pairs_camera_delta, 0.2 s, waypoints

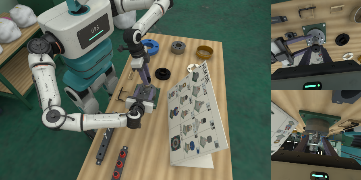R 55 4 922, 25 -46 85, -97 -18 18, 61. L 61 -56 883, 28 64 71, 26 -77 59, 39. Base. Camera 824, -3 -61 -79

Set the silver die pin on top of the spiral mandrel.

R: position x=+5 y=-12 z=+22 | L: position x=+0 y=-1 z=-1 rotation rx=+0.0 ry=+0.0 rz=+0.0 grip=-4 | base forward=+0 left=+0 turn_left=+0.0
